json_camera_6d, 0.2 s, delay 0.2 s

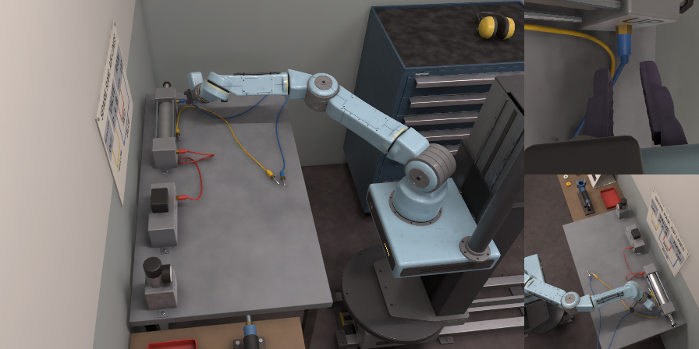R -254 -258 1689, -60 11 79, -22 -98 -3, 22. Camera 1143, 2 -68 -73
{"arm": {"position": [-0.254, -0.258, 1.689], "rotation": [-0.768, 0.191, -0.611, -0.219, -0.975, -0.028], "gripper": 0.022}}

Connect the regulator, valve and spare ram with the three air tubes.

{"arm": {"position": [-0.218, -0.235, 1.661], "rotation": [-0.620, 0.354, -0.700, -0.489, -0.872, -0.008], "gripper": 0.022}}
